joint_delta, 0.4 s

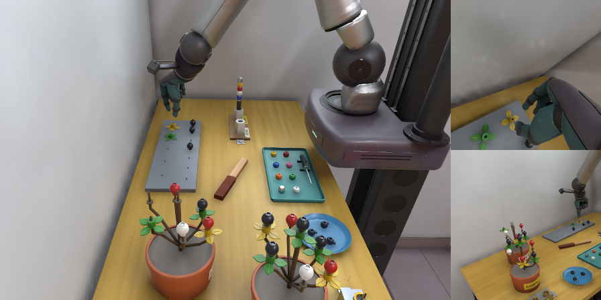R joints 15 32 11 114 -80 33 117, 522 -120 73, 0 0 -100, 59 -81 0, 13, tips 15 27 124, 15 67 125, 6 44 74, -10 40 66, -22 39 60. Torso joints 654. Camera 382 782 522, -2 -84 -54, -100 0 3

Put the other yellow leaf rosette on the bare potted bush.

R494518488498475493528500t500500500i500500500m500500500r500500499l501501499
